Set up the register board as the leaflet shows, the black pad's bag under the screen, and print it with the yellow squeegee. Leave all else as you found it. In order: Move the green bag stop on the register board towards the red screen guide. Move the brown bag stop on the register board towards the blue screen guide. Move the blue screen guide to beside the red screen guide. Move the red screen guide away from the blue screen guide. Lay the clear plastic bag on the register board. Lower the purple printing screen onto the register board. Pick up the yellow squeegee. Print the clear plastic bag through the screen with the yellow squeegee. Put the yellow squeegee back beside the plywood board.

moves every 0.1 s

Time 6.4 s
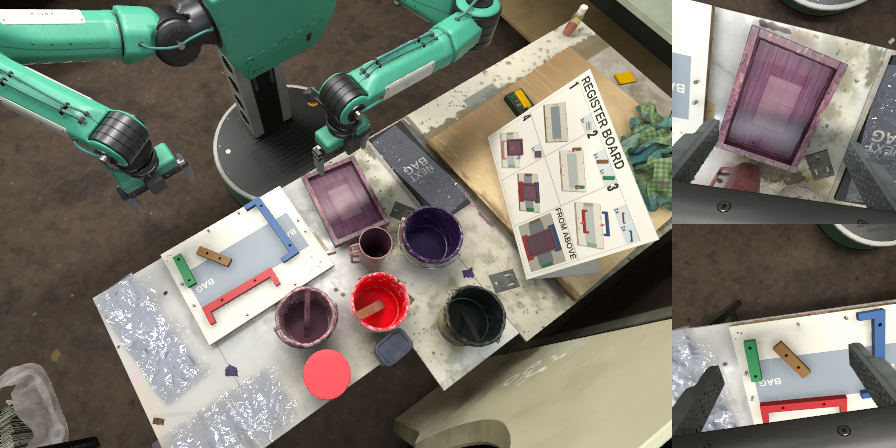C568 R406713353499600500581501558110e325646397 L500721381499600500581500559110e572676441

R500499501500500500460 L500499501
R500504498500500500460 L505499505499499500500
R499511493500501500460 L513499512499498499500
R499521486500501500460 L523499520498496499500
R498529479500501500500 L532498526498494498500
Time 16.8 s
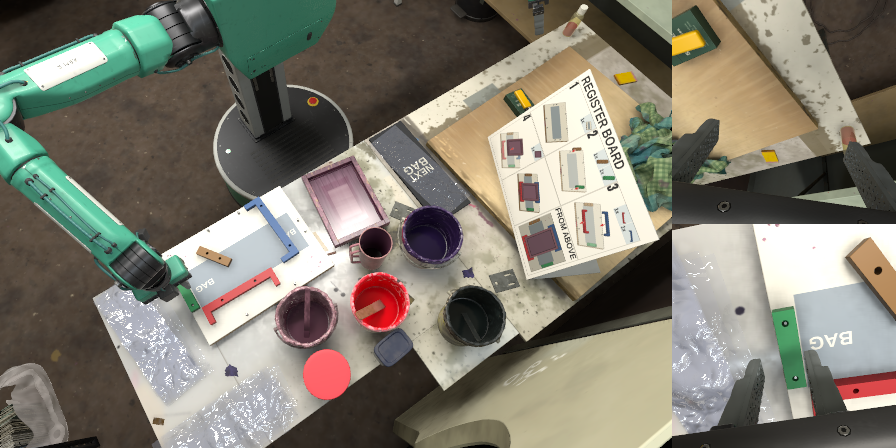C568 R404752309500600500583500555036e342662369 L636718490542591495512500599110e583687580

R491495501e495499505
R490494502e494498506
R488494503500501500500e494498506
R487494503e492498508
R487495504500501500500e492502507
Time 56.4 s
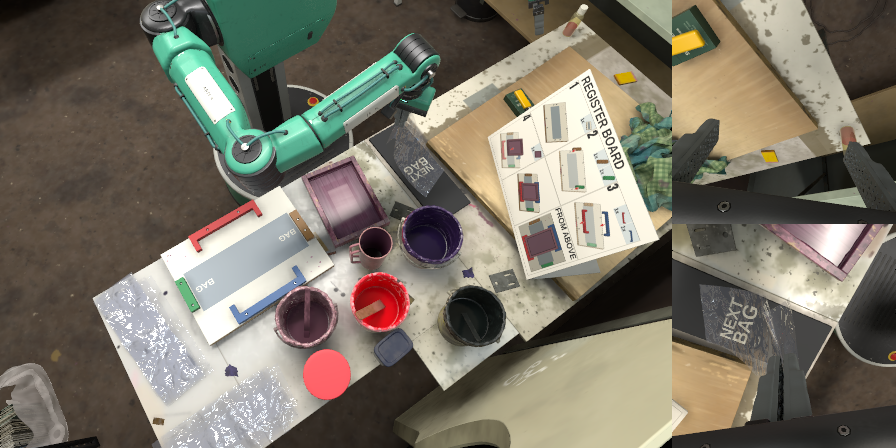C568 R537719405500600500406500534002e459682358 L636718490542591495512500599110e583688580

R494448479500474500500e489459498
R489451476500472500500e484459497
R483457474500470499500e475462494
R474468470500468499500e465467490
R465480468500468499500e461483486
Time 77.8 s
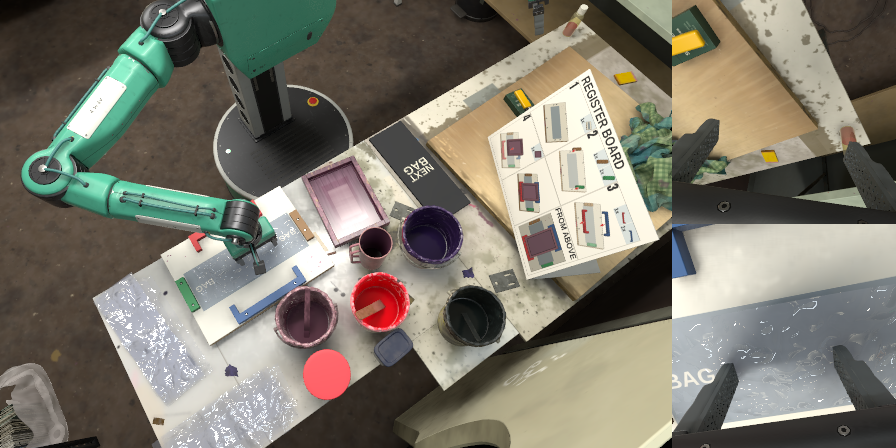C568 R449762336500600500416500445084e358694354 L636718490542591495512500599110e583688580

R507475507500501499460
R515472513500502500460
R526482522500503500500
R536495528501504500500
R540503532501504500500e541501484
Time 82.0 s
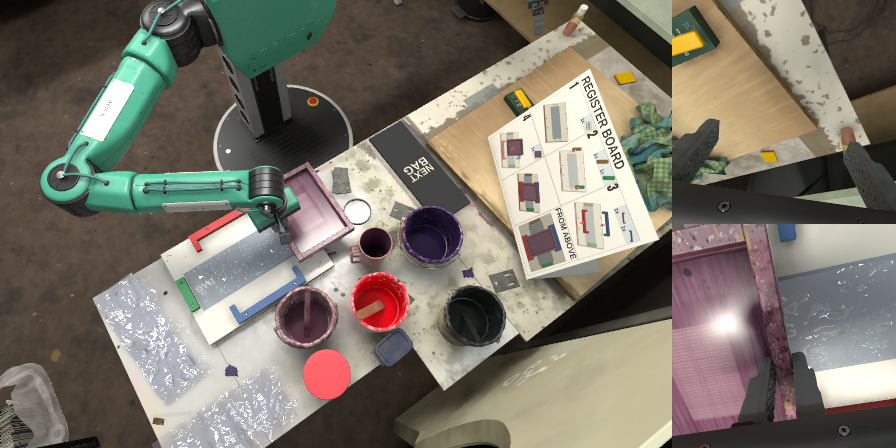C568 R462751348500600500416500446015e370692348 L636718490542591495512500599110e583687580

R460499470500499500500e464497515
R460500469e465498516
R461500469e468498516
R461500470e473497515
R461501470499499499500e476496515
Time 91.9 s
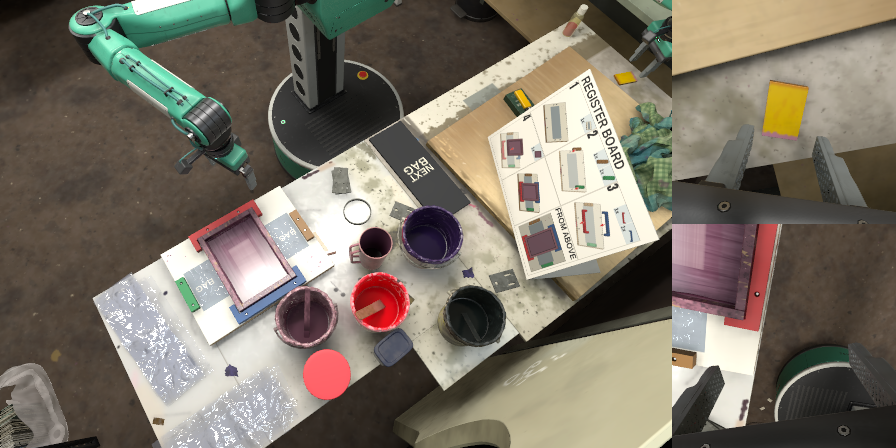C568 R436734377500600500417500556110e366686440 L727758480499600500478500598052e660694545

L502509498
hold
hold
hold
L499509501e500501497
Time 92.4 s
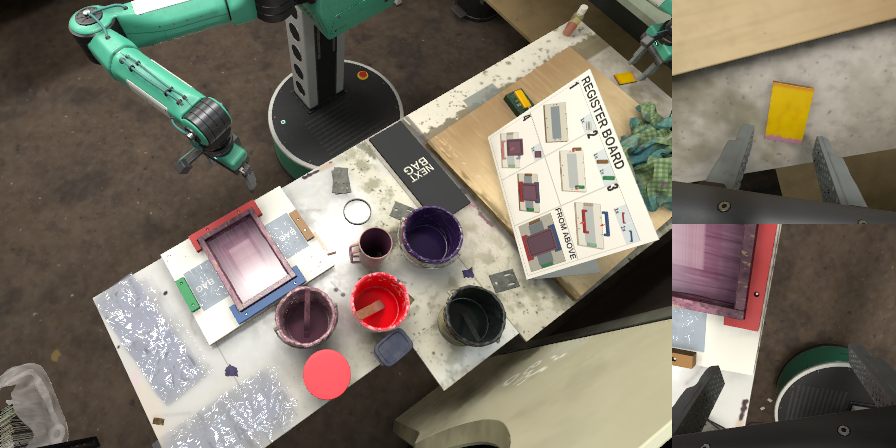C568 R436734377500600500417500556110e366686440 L727760480500600500478500598052e659695544

L498518501
L498521501
L499518501500499500460
L499511501500499500460
L499504500500500500460
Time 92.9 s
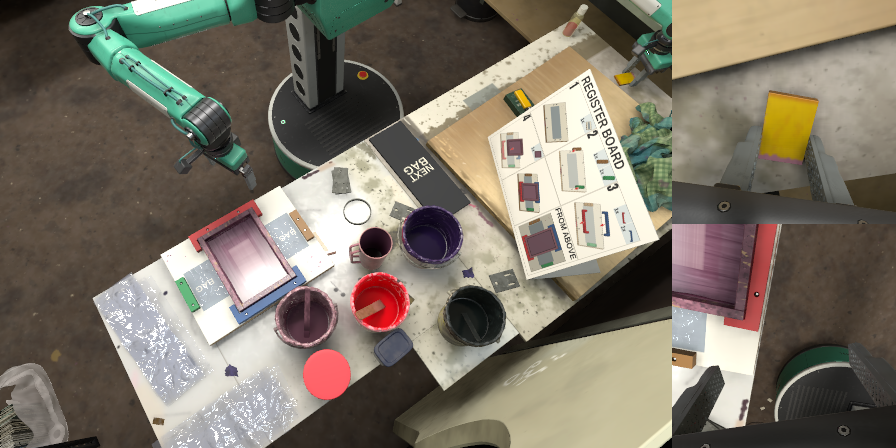C568 R435734377500600500417500556110e366686440 L727768480500600500478500597038e659698543

L499502502500500500490
L499501502500500500490
L499493502500500501490
L499483502
L499469501500501500500
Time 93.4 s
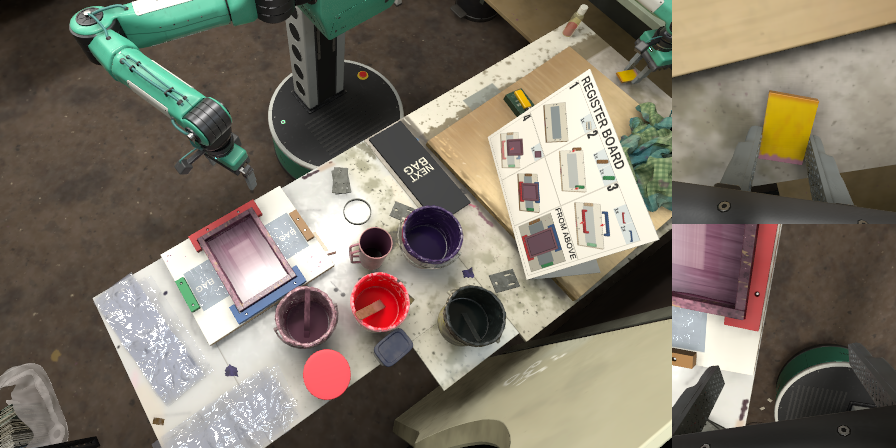C568 R436734377500600500417500556110e366686440 L727764480500600500478500597038e659697544

L496461500500502500500
L485458499500507500500e502481514
L473462498500514500500e501483523
L460474497500521500500e500489529
L452487496500526501500e499494528
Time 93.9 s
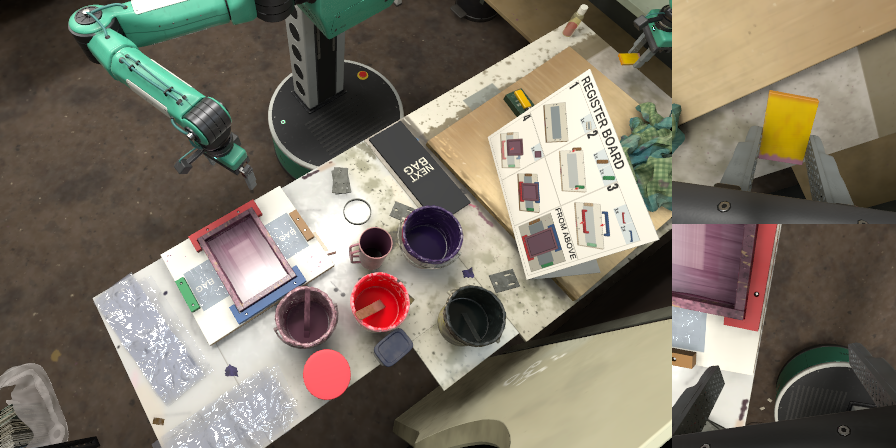C568 R435734377500600500417500556110e366685440 L714747479501600500501500600038e660689554

L448496495500529501500
L447497495500529501500
L446499495500529501500
L446499495500529501500
L446499495501529501500
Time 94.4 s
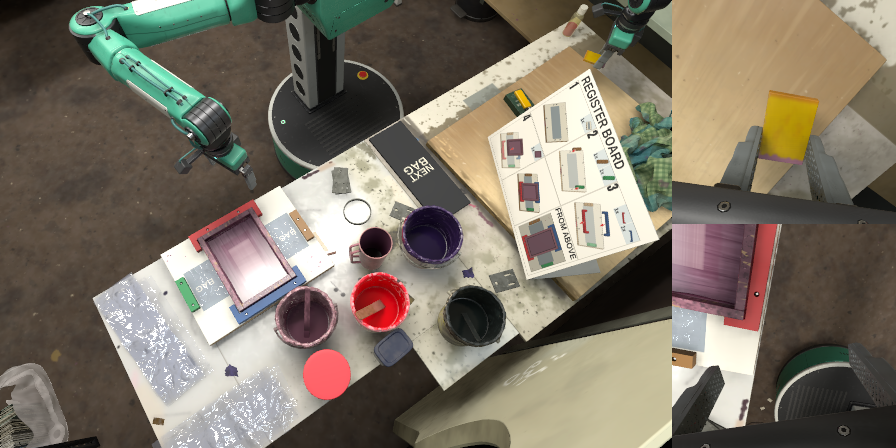C568 R436734377500600500417500556110e366686440 L687745476501600500551500586038e659689566

L446499495501529501500
L446499495500529501500e500497503
L447499495500529501500
L446498495500529501500
L446499495500529501500
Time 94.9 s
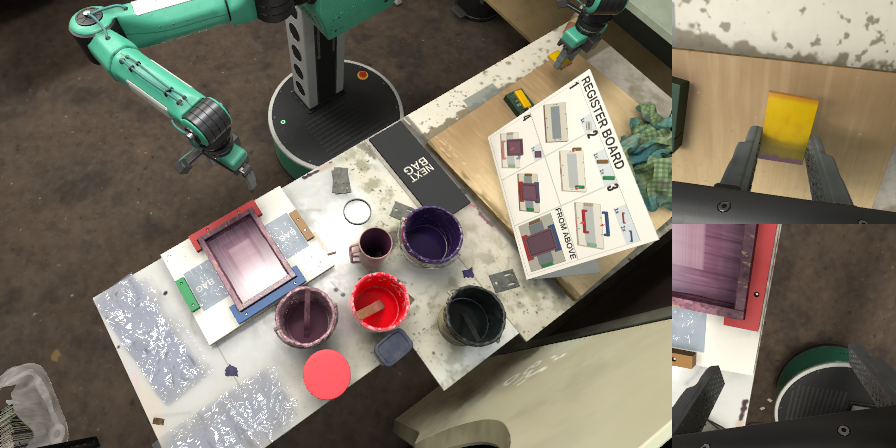C568 R436734377500600500417500556110e366686440 L659745474501600500587500549038e659688568

L447499495500529501500
L447498495500529501500
L447498495500529501500
L448498494500528501500e503498482
L453499495500526500500e502498480
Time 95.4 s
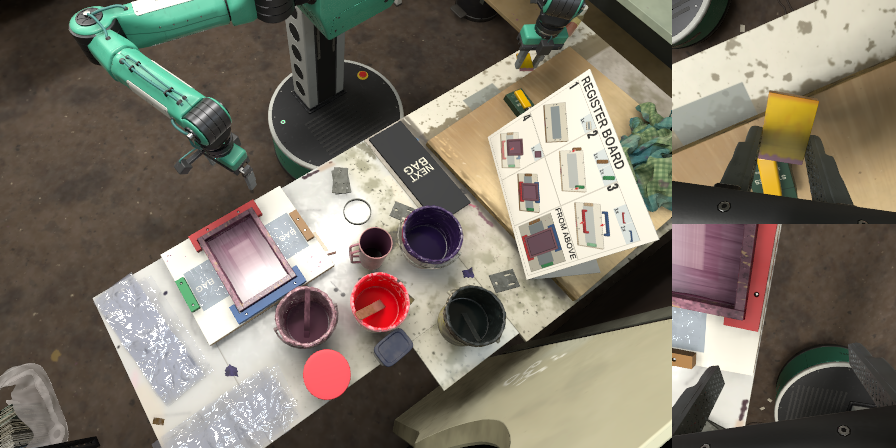C568 R436734377500600500417500556110e366686440 L632744471500600500600500499038e660689561

L459498496500522500500e502497480
L469499498500517501500e501499484
L478499499500512501500
L489499500
L496499501500502500500
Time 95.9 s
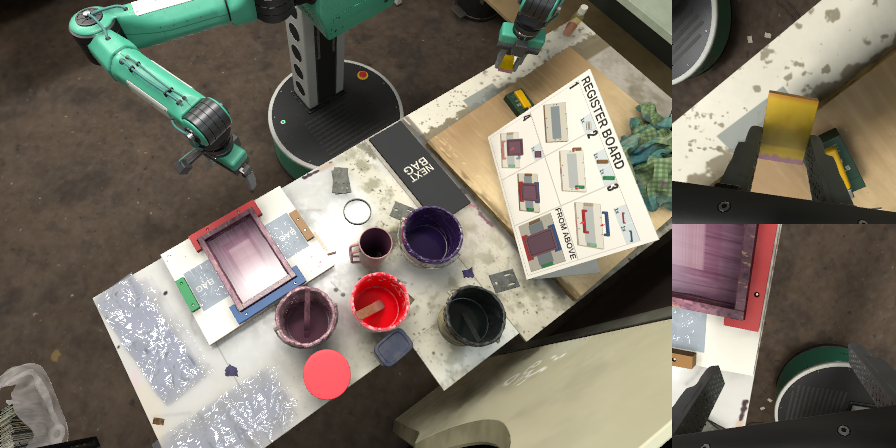C568 R435734377500600500417500556110e366686440 L619744470500600500597500476038e660688554

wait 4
L501500501
hold
hold
hold
B501497497
B502490487
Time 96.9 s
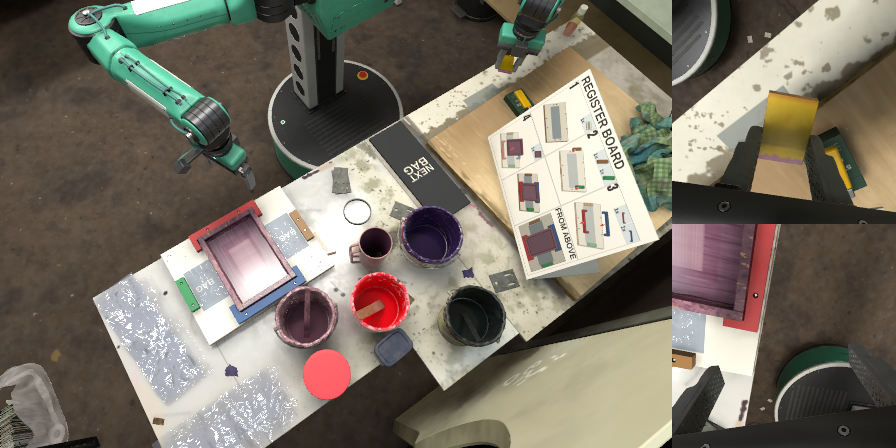C568 R434734377500600500417500556110e366686440 L619744469500600500597500475038e660688553

B504478473
B507466458
B509456446
B509448436
B509442430
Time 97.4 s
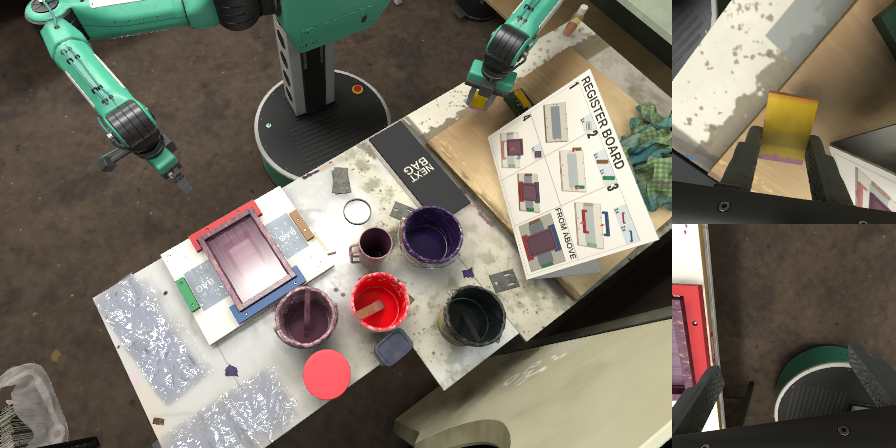C568 R392734376500600500429500571110e340686449 L591744432500600500591501458038e648688514

B510439425
B510438423
B510439425
B509443431
B509450438
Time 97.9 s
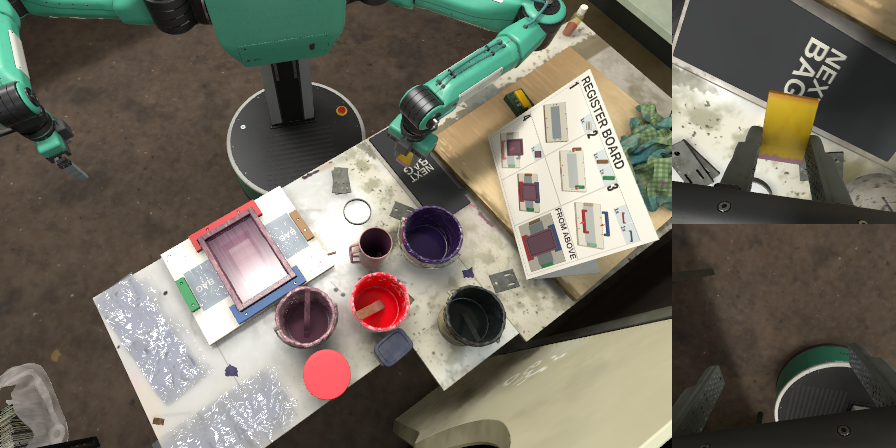C568 R332734389500600500450500587110e300686473 L538744391500600500577500436038e615688454

B508459448
B506469461
B504480476
hold
hold
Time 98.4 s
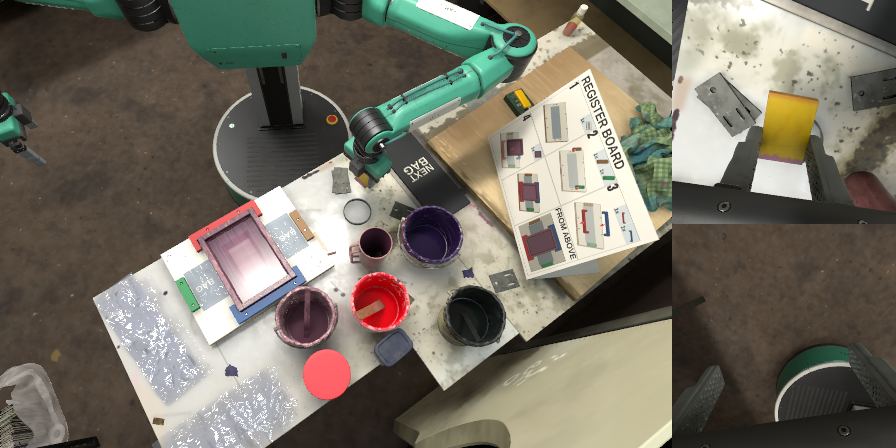C568 R311734398500600500459500591110e285686488 L516744379500600500570500428038e595688430

hold
hold
hold
hold
hold
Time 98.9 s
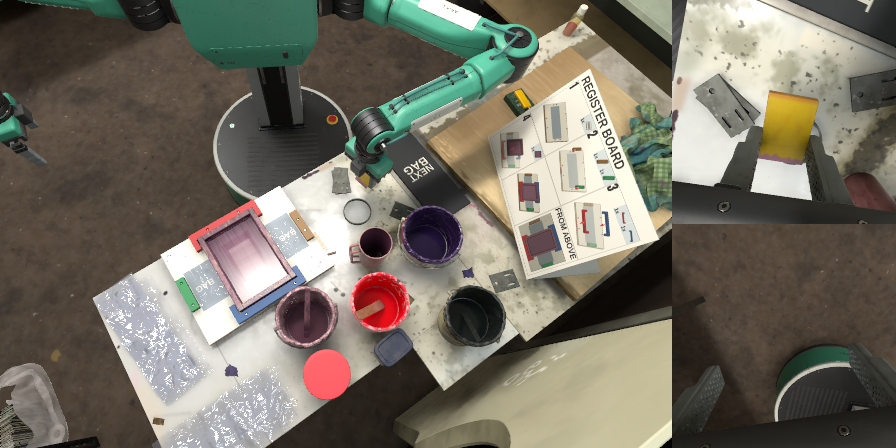C568 R311734398500600500459500591110e285686487 L516744380500600500570500428038e595688430

L500500500500501500500
L493500498502505498500
L484500495503510496500
L473501491505516494500
L467501488506520492500
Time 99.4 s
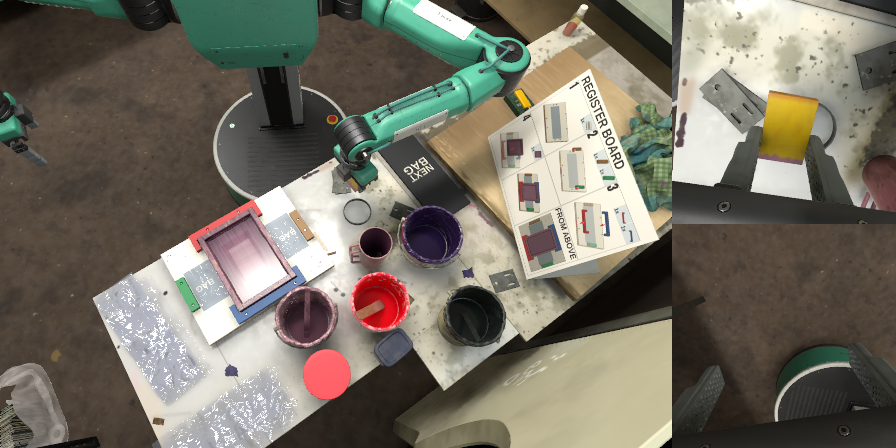C568 R311734398500600500459500591110e285686487 L508745377507600505556501417038e589688421

L463501486506523490500
L463501486504523489500e452495452
L463502485503524489500e448492456
L462501484503524489500e446484460
L462501484502524489500e444479465
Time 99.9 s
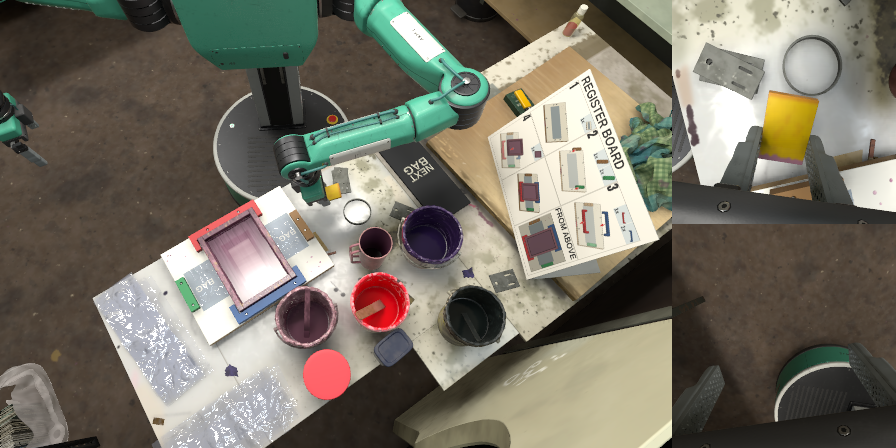C568 R311734398500600500459500591110e285687487 L488746368530595505517500401038e564684397

L462500483501524489500e442473470
L463502483500524488500e440474475
L463500482499523488500e440482479
L462500482498523489500e440482484
L461500481497524490500e440479489
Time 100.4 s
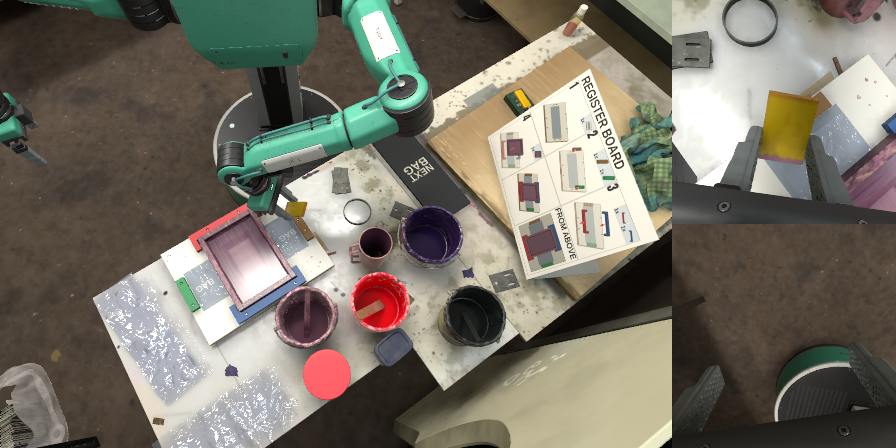C568 R311734398500600500459500591110e285686487 L468747359548587488474501403038e533672384

L461499480495524490500e443483493
L460500481494524490500e447494495
L460500481494524490500e451496498
L460500480493524490500
L459499480492524491500
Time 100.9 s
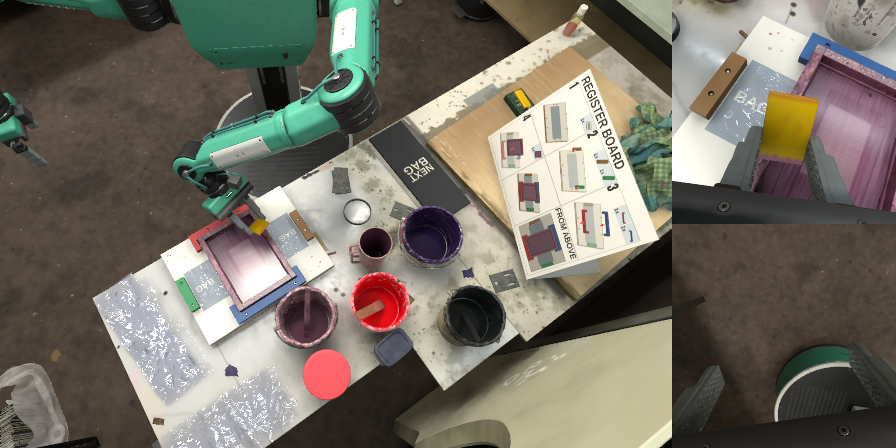C568 R311734398500600500459500591110e285686487 L446747348552574457436501423038e505667382

L459501481492524492500e463505502
L464509483492521494500e470512501
L472517487494516496500
L485520493496509498500
L495517498498504500500
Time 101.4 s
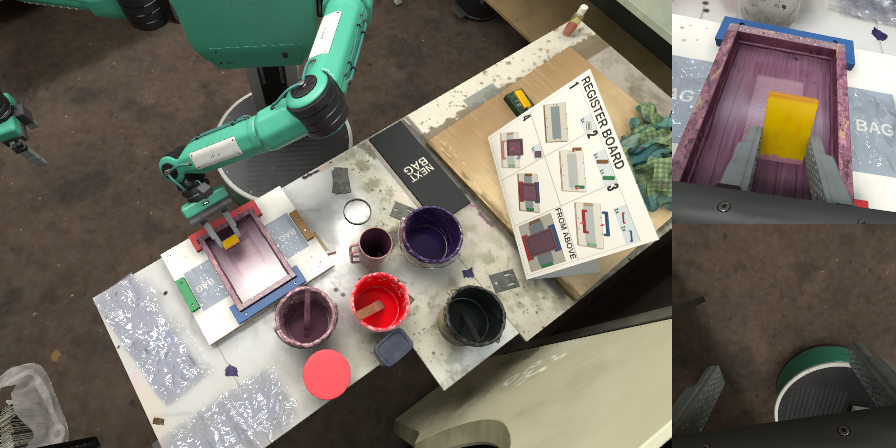C568 R311734398500600500459500591110e285686487 L432754341543564436417501444038e490672383

L500510501
hold
hold
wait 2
L501503500
L502507500
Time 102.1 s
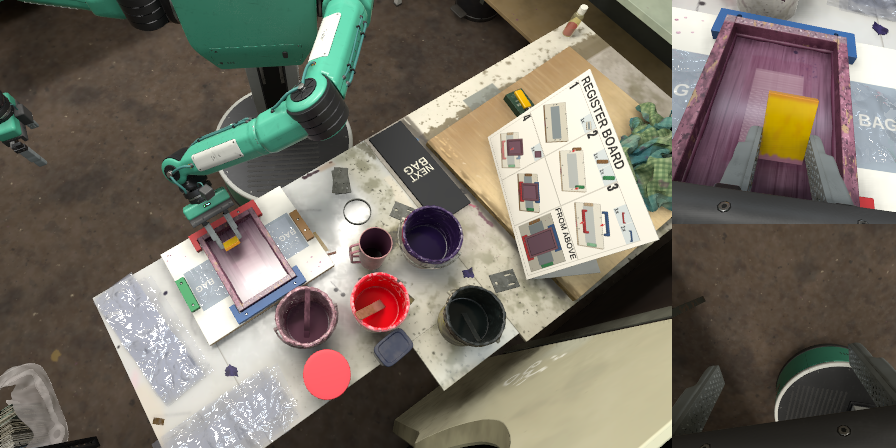C568 R311734398500600500459500591110e285686487 L432756341542564436417500445038e490674383

L502508499
L501507499
L501504500
hold
hold
L501502501
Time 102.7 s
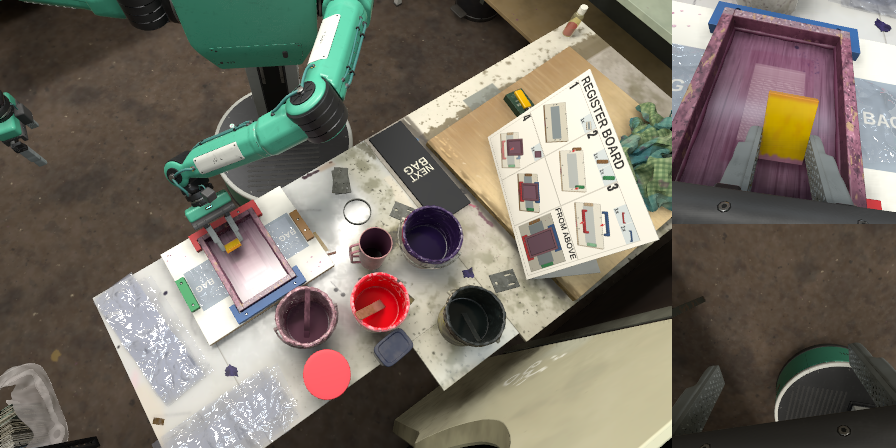C568 R311734398500600500459500591110e285686487 L432759341542564435417499445038e489676383

L502501500
L506501493
L511501486
L516501481
L517501479
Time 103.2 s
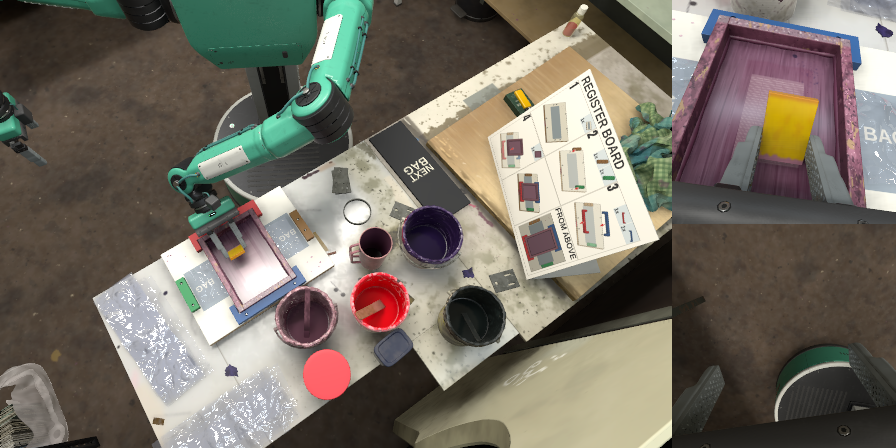C568 R311734398500600500459500591110e285686487 L435759335541565436416499445038e492676382

L518501478
L518501477
L518501477e506501499
L517502478
L517501478
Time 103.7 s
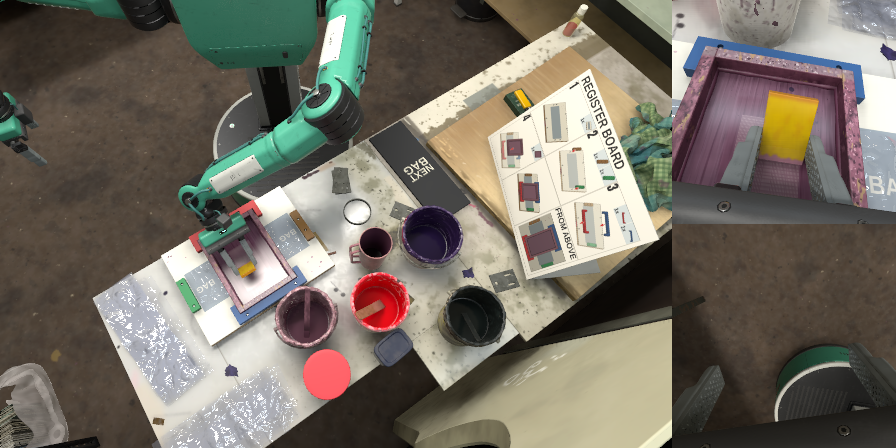C568 R311734398500600500459500591110e285686487 L442759325541565436416499445038e497676381

L518501479
L517502480
L514502483
L509501489
hold
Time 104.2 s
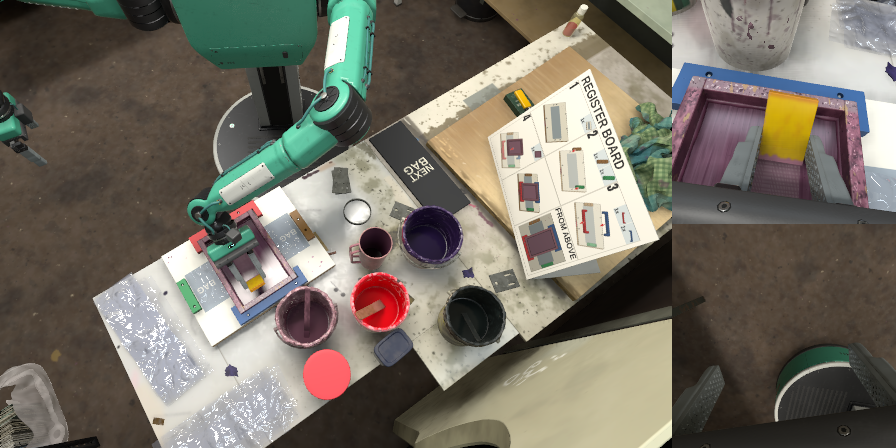C568 R311734398500600500459500591110e285686487 L448759317542565436416500445038e501677381

hold
L503501499
hold
L503501497500499499500
hold
L499501502500499500500
L495501510500499500500
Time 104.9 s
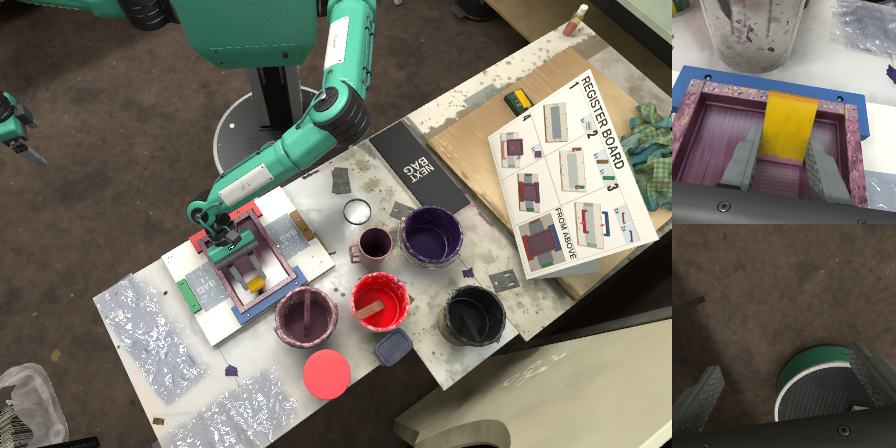C568 R311734398500600500459500591110e285686487 L448759316543564436417500444038e501677381

L490501516
L487501520
L485501522e489500501
L485502522e488497502
L486502522e488500501
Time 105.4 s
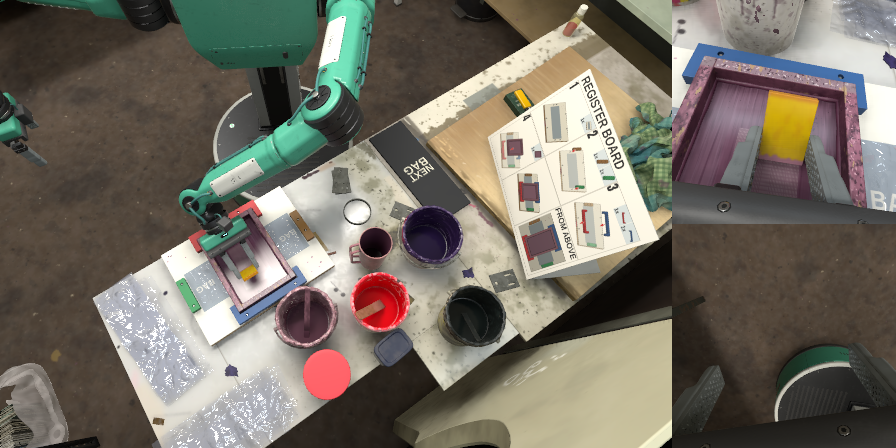C568 R311734398500600500459500591110e285686487 L443759324544563436418500443038e496676381

L486502522
L486501522
L486501522
L485502522
L486502521
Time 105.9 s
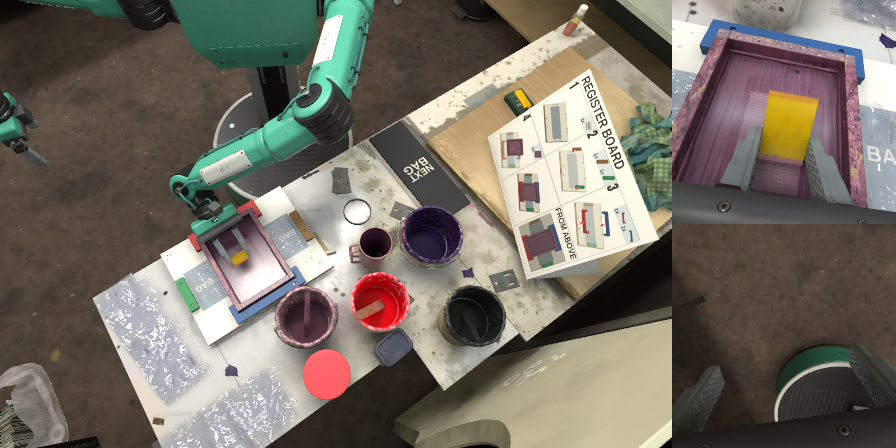C568 R311734398500600500459500591110e285686487 L436759333544563436418500443038e492676382

L487501520
L489501518
L493501512
L497502507
hold
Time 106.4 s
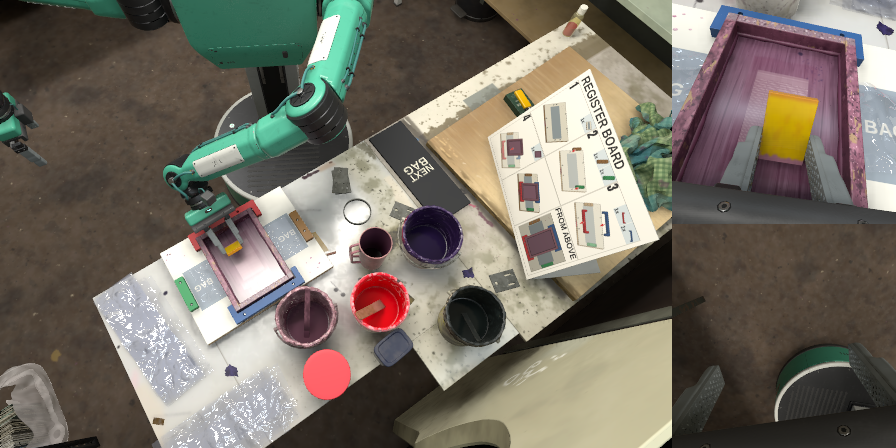C568 R311734398500600500459500591110e285686487 L432759339544564436418500443038e489677382

hold
hold
L497501505501502500500
L496501507501503500500
L499499509
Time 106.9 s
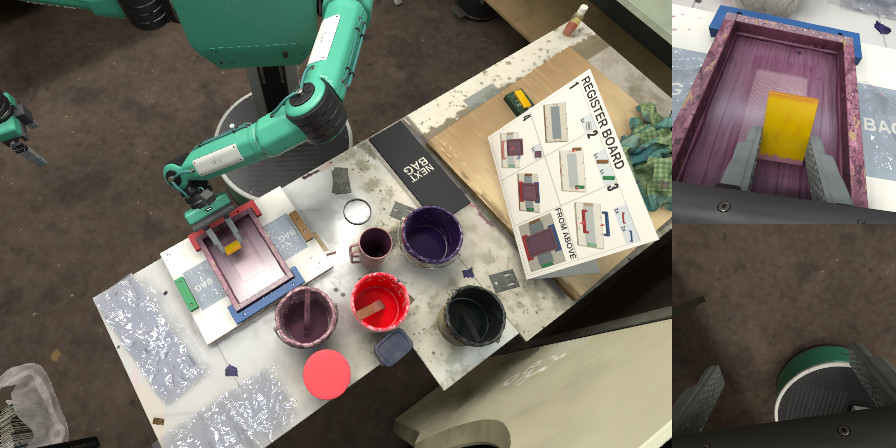C568 R311734398500600500459500591110e285686487 L432759340543563435417500445038e489677383

L505498511
L510497510
L512498509e507493500
L512500507
L510502505
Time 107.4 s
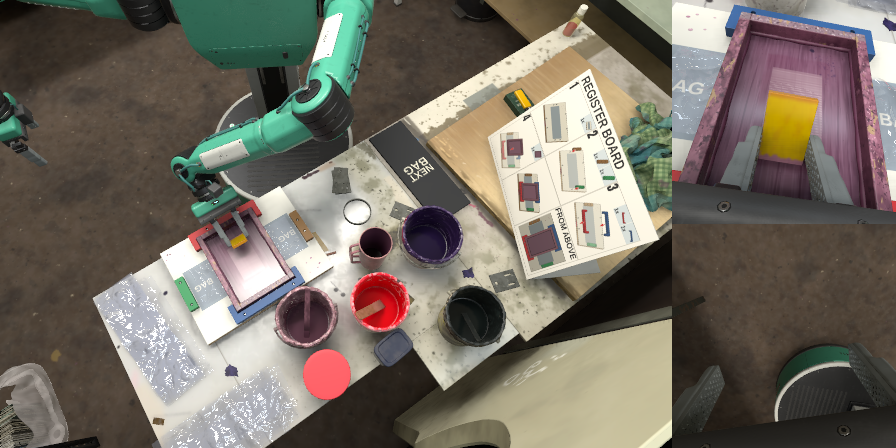C568 R311734398500600500459500591110e285686487 L436759344542564435416500446038e493674382

L510502498
L512501490
L515501484
L516501479
L515501479
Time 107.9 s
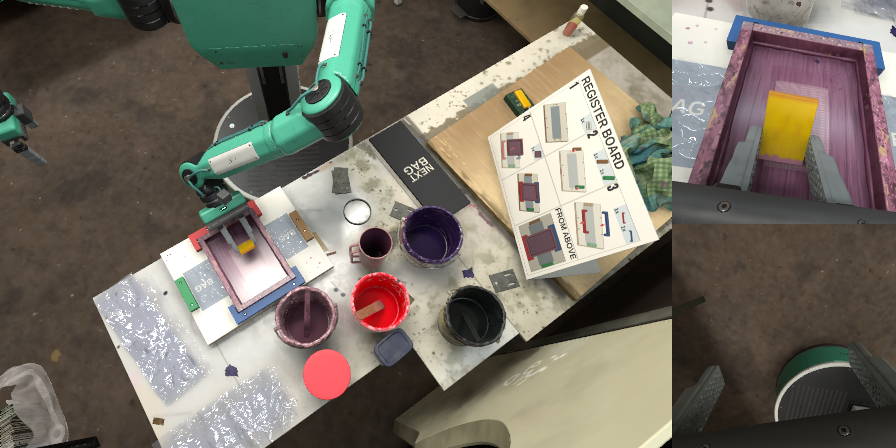C568 R311734398500600500459500591110e285686487 L441759339542564436416500446038e497674382

L515501480500500500500
L515501480
L515501480
L516501479
L516501479
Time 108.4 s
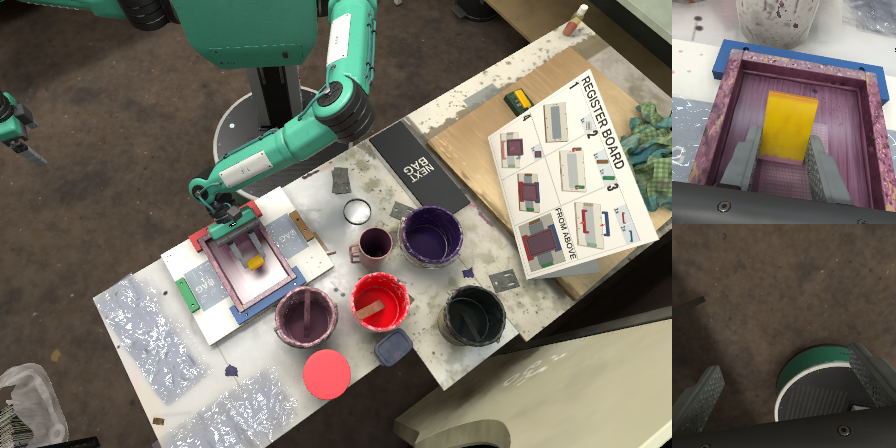C568 R311734398500600500459500591110e285686487 L448759329541565436416500446038e503674381

L515501480
L515501481e505500500
L514501482
L511501485
L503501497
